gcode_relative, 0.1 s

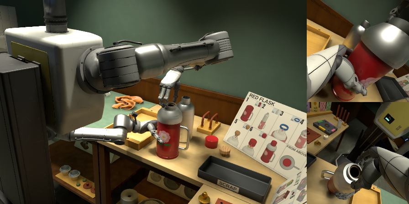R 550 -75 274, 0 -1 -100, -100 -3 0, 67, tips 12 9 134, 26 92 135, 7 92 135, -11 43 71. L 550 -72 101, 19 -92 -34, -98 -20 0, 104, tips 9 12 132, 25 -111 134, 7 -110 135, -10 -109 132. Base. Camera -387 -760 752, 71 59 -38, 65 -76 3

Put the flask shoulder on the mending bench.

T1 G91 G1 X-0.3 Y-0.6 Z-1.2 A0.2 B0.1 C-11.0 S66.9
T2 G91 G1 X0.0 Y0.0 Z0.0 A0.0 B0.0 C0.0 S90.5
